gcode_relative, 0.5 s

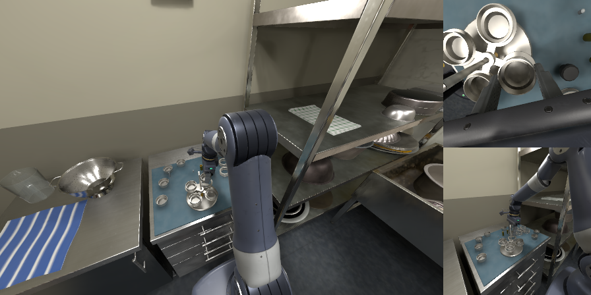R 511 4 107, 2 17 -98, 99 -17 -1, 52. Base. Camera 21 121 671, 73 -30 -61, -38 -93 0

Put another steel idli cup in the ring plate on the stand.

G91 G1 X-0.6 Y-0.4 Z-8.1 A0.0 B0.0 C0.0 S43.6
